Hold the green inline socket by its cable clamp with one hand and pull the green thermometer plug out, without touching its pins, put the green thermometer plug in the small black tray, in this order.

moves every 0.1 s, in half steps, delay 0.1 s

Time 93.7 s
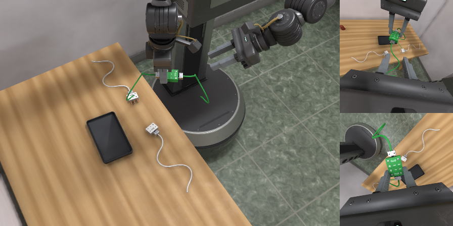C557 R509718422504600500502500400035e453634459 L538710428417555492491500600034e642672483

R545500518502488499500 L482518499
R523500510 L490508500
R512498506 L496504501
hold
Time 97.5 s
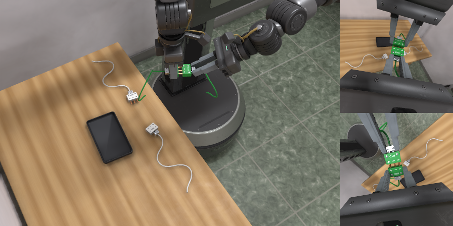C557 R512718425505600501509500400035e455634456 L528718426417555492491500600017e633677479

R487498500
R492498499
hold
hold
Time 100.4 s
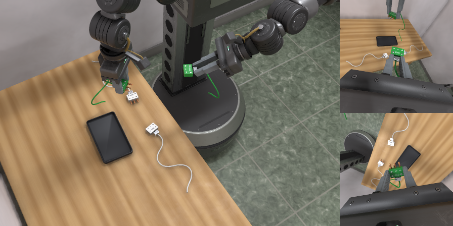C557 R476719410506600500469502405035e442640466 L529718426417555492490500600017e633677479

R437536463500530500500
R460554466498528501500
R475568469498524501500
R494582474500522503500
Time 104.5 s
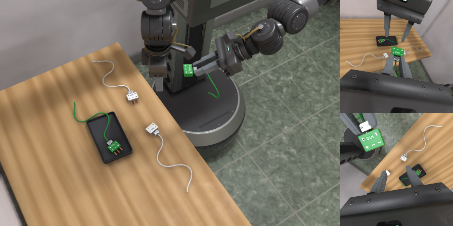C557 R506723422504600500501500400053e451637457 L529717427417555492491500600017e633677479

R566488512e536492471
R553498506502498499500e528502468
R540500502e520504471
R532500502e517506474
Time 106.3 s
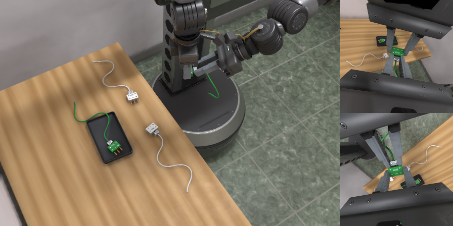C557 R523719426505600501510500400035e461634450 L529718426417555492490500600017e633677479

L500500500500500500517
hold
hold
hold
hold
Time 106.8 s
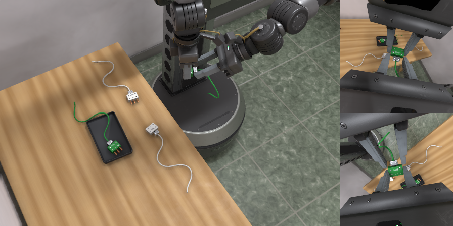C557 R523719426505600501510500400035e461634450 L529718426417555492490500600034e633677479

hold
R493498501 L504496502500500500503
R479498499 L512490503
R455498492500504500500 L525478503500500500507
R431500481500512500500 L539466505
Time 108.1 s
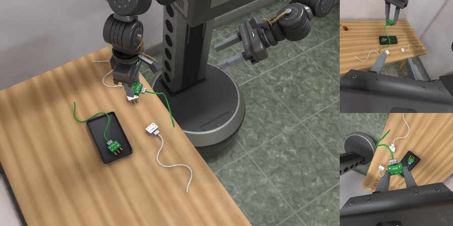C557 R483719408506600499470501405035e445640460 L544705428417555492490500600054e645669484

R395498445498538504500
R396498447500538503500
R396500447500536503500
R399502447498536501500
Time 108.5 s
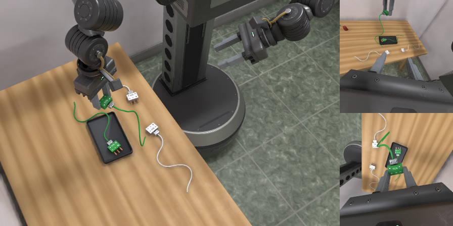C557 R463719397505600498446501416035e444641460 L543705428417555492490500600054e645669484

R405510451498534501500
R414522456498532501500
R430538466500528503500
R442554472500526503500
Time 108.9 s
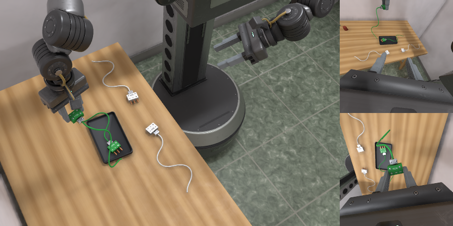C557 R445722388505600497429501429035e445645454 L543705428417555492490500600054e645669484

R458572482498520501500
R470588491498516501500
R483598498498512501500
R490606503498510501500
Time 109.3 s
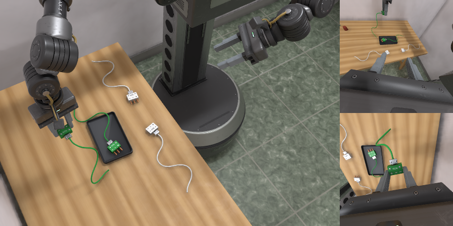C557 R437737384503600496420500439035e440654449 L543705428417555492490500600054e645669484

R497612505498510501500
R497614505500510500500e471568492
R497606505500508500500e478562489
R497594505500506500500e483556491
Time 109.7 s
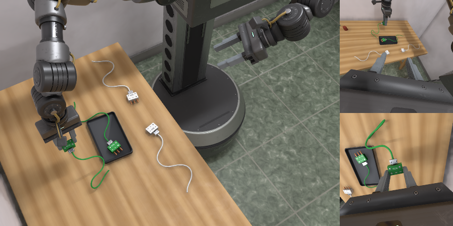C557 R436759385503600496416500445035e434668448 L543705428417555492490500600054e645669484

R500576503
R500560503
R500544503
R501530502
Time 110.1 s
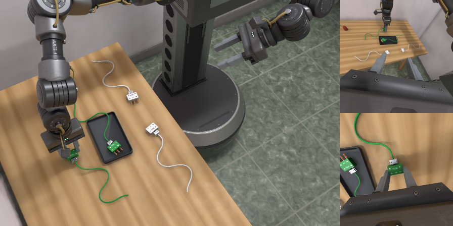C557 R436774386503600496415500447035e431678445 L543705428417555492490500600054e645669484

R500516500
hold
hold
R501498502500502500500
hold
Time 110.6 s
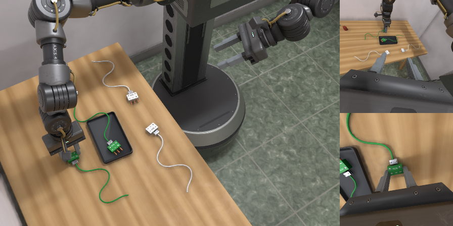C557 R436777386503600496416500446035e430681445 L543705428417555492490500600054e645669484

hold
R500500500500500500511
hold
hold
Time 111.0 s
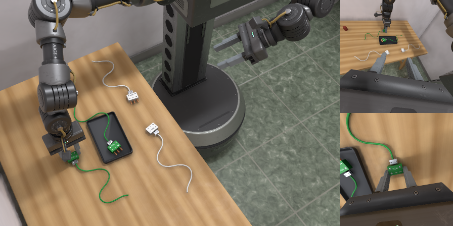C557 R436777386503600496415500447035e430681445 L543705428417555492490500600054e645669484

hold
R501498502
R501488502
R501474502500500500507
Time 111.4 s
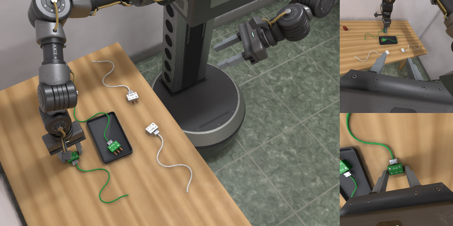C557 R436777386503600496415500447046e430681445 L543705428417555492490500600054e645669484

R500450500
R498432501500500500514
R500422503
R500424503500500500505
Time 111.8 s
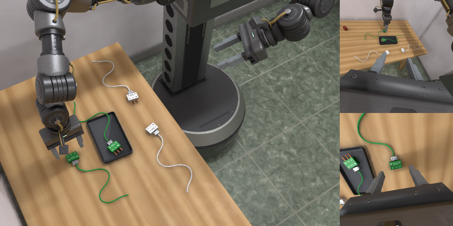C557 R436767386503600496415500447067e431676446 L543705428417555492490500600054e645669484

R501440502
R500460500
R500482500
R498492501
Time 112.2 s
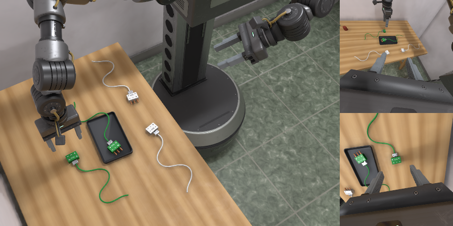C557 R436756386503600496415500447072e432668449 L543705428417555492490500600054e645669484

hold
hold
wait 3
R502502499
hold
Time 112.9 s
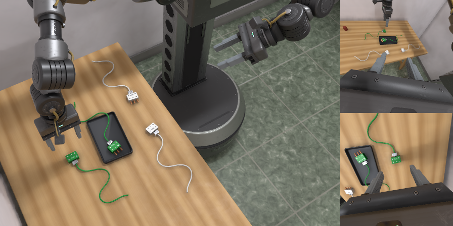C557 R436756386503600496415500447072e433668449 L543705428417555492490500600054e645669484

hold
hold
hold
hold
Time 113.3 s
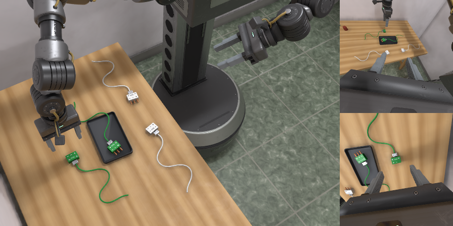C557 R436756386503600496415500447072e433668449 L543705428417555492490500600054e645669484

hold
hold
hold
hold
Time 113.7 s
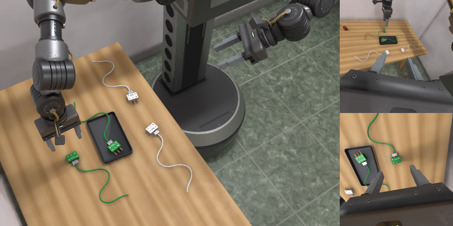C557 R436756386503600496415500447072e433668449 L543705428417555492490500600054e645669484

hold
hold
hold
hold
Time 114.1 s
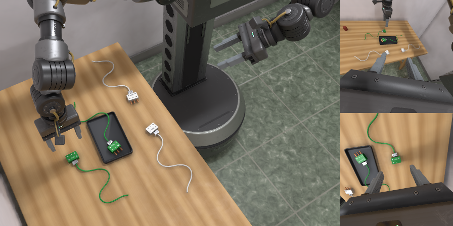C557 R436756386503600496415500447072e433668449 L543705428417555492490500600054e645669484

done
